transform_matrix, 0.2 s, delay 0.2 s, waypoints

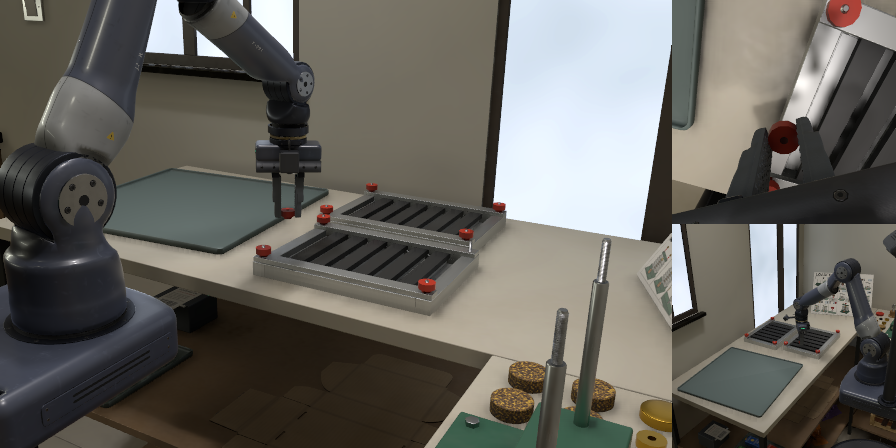R 482 -74 85, -1 1 -100, 58 -81 -1, 24. Base. Camera -517 -711 445, 84 45 -31, 48 -88 1
matrix: 0.812 0.584 -0.008 0.482 0.584 -0.812 0.010 -0.074 0.000 -0.013 -1.000 0.085; gripper: 0.024
base: 0.000 0.000 0.000

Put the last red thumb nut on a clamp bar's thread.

matrix: 0.410 0.912 -0.008 0.514 0.912 -0.410 0.003 -0.168 0.000 -0.009 -1.000 0.084; gripper: 0.000
